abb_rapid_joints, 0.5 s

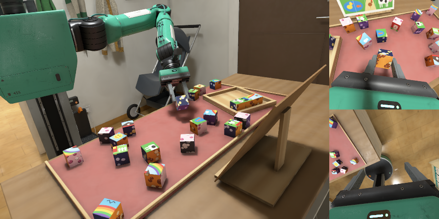R joints 115 45 -89 107 -67 102 -116, 515 -199 330, 0 0 -100, 0 -100 0, 110. L joints 74 111 -99 137 55 -25 28, 414 447 84, 70 -19 -68, -27 -96 0, 39. Torso joints 588. Base. Camera 1077 73 385, -83 38 -41, 46 88 -11
T_ROB_R: MoveAbsJ [115.2,44.6,-89.5,106.5,-67.3,102.1,-115.5], vmax, fine, tool0;
T_ROB_R: g_MoveTo 110.0;
T_ROB_L: MoveAbsJ [74.1,110.8,-98.5,136.6,54.8,-25.1,28.2], vmax, fine, tool0;
T_ROB_L: g_MoveTo 39.4;
Set_torso [587.6];
Set_base [0.0,0.0,0.0];

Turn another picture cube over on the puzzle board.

T_ROB_R: MoveAbsJ [115.2,44.6,-89.5,106.6,-67.2,102.1,-115.4], vmax, fine, tool0;
T_ROB_L: MoveAbsJ [75.9,110.2,-108.9,134.7,41.4,-20.1,35.7], vmax, fine, tool0;
T_ROB_L: g_MoveTo 38.2;
